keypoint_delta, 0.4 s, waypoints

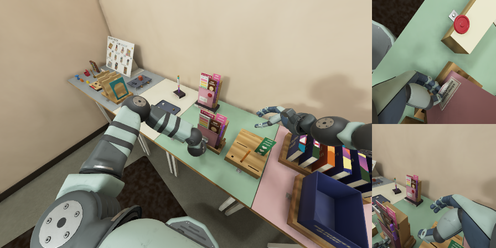R 277 360 339, -57 75 34, 47 -5 88, 50, tips 12 8 104, 20 70 105, 5 71 105, -9 34 55. L 105 615 412, 56 28 78, 25 -95 17, 2, tips 13 -33 103, 21 -49 106, 7 -46 106, -9 -36 47. Base. Camera 673, 0 75 66, 100 0 0

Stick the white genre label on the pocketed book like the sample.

R501501501497500496502499504t500500500i500500500m500500500r500500500 L496507495502483502501493502t499503501i501498500m500498500r500500500 B500500500
